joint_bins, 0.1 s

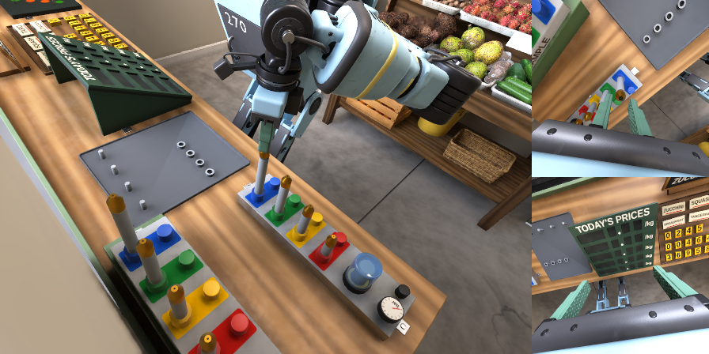R joints 139 38 -77 97 115 -115 67, 438 -193 374, 0 0 -100, 0 -100 0, 110. L joints 113 75 -70 115 98 -107 -16, 408 396 208, 0 0 -100, -84 -54 1, 29. Torso joints 432. Base. Camera 739 676 575, -53 -43 -73, -72 68 12

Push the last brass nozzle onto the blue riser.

128 128 128 128 128 128 128 255 128 128 128 128 128 128 128 0 128 128 128 128
